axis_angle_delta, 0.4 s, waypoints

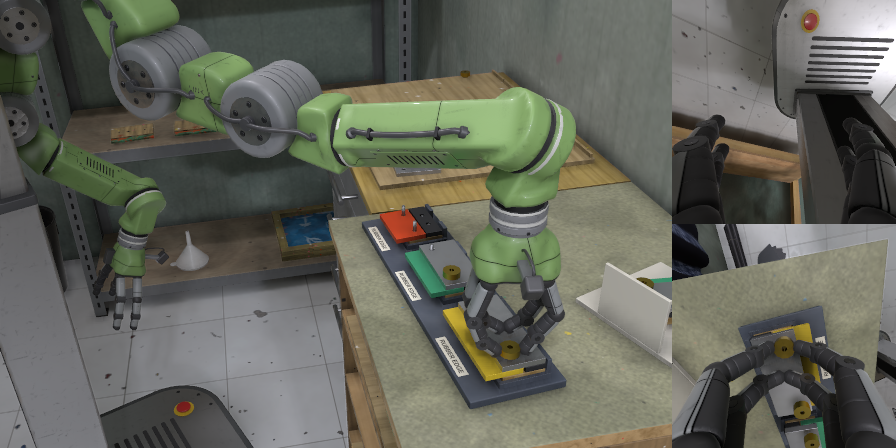R 330 -689 924, 0 0 -100, -86 51 0, 18, tips 18 -17 146, 18 18 146, -18 6 143, -18 -7 143. L 59 189 552, -42 0 -91, 0 -100 0, 126, tips 18 74 147, 18 -74 147, -18 -74 147, -18 74 147. Base. Camera -165 -1153 1465, 44 74 -50, 85 -53 -5

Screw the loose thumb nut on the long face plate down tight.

right position: 0.8 -1.4 0.0; rotation: 0.00 0.00 -1.00 54.2; gripper: 0.4; thumb: 0.0 0.9 -0.4; index: 0.0 -1.3 -0.5; middle: 0.0 -0.3 -0.1; ring: 0.0 0.4 -0.2
left position: 0.0 0.0 0.0
base: 0.0 0.0 0.0
